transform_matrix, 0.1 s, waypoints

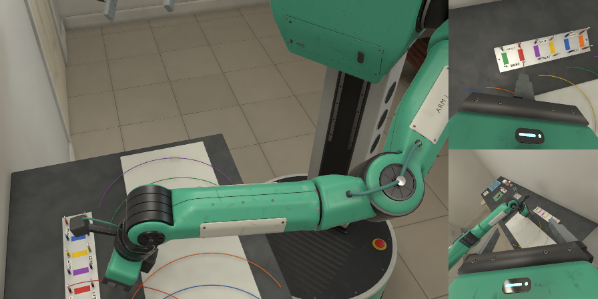R 478 -228 1238, 74 45 -50, 36 -89 -27, 110. L 762 -72 885, 22 -37 -90, -86 -50 0, 0. Camera 1003 358 1621, -58 -44 -68, -60 80 0
right matrix: 0.565 0.361 0.742 0.478 -0.017 -0.894 0.448 -0.228 0.825 -0.266 -0.498 1.238; gripper: 0.110
left matrix: 0.453 -0.865 0.217 0.762 -0.783 -0.502 -0.367 -0.072 0.427 -0.004 -0.904 0.885; gripper: 0.000

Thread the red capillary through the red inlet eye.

right matrix: 0.564 0.362 0.743 0.477 -0.016 -0.894 0.448 -0.228 0.826 -0.264 -0.498 1.238
left matrix: 0.532 -0.810 0.247 0.770 -0.737 -0.587 -0.336 -0.084 0.417 -0.003 -0.909 0.886
